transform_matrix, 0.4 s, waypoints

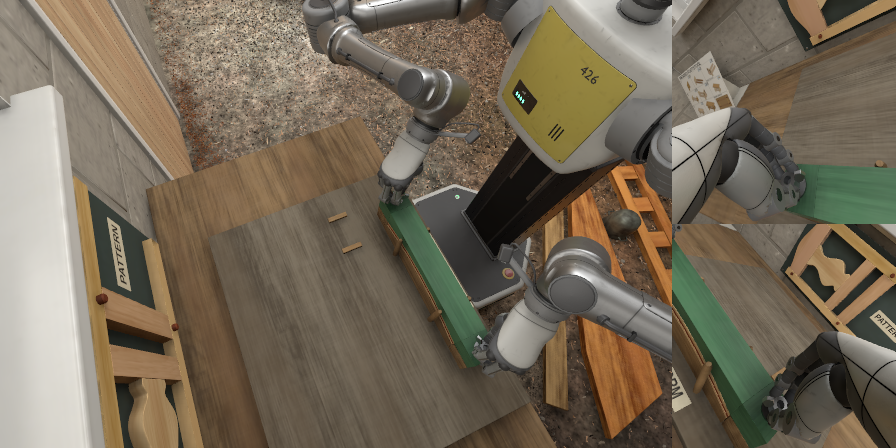R 441 4 150, 0 0 -100, 91 42 0, 11, tips 16 34 134, 26 60 135, 6 62 135, -11 47 60. L 442 359 149, 1 2 -100, -81 -59 -2, 11, tips 16 -34 134, 26 -60 135, 7 -62 135, -11 -46 60. Base. Camera 719 318 835, -16 -40 -90, -92 39 -1
right matrix: -0.421 0.907 0.000 0.441 0.907 0.421 0.001 0.004 0.001 0.000 -1.000 0.150; gripper: 0.011; thumb: 0.016 0.034 0.134; index: 0.026 0.060 0.135; middle: 0.006 0.062 0.135; ring: -0.011 0.047 0.060
left matrix: 0.589 -0.808 0.013 0.442 -0.808 -0.588 0.017 0.359 -0.006 -0.021 -1.000 0.149; gripper: 0.011; thumb: 0.016 -0.034 0.134; index: 0.026 -0.060 0.135; middle: 0.007 -0.062 0.135; ring: -0.011 -0.046 0.060
base: 0.000 0.000 0.000

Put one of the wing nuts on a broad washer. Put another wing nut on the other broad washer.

right matrix: 0.133 0.991 -0.002 0.442 0.991 -0.133 -0.007 0.004 -0.008 -0.001 -1.000 0.149; gripper: 0.000; thumb: 0.015 0.052 0.128; index: 0.024 0.051 0.132; middle: 0.006 0.052 0.131; ring: -0.011 0.046 0.060
left matrix: 0.065 -0.998 0.018 0.442 -0.998 -0.065 0.000 0.359 0.002 -0.018 -1.000 0.148; gripper: 0.000; thumb: 0.018 -0.050 0.129; index: 0.023 -0.049 0.131; middle: 0.007 -0.057 0.132
base: 0.000 0.000 -0.001
